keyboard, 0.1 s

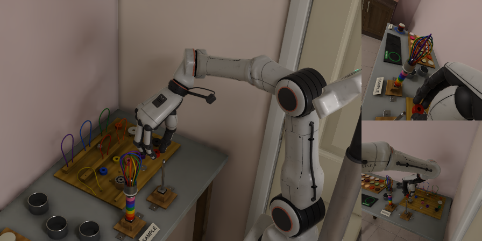R 0 1204 1344, 0 100 -6, -84 -3 -54, 17, tips 22 47 177, 34 85 178, 9 87 178, -14 60 80, -31 60 72. Base. Camera 1395, 4 63 78, 100 -6 0

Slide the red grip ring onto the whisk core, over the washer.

> d6 r1 s1 e1 x14
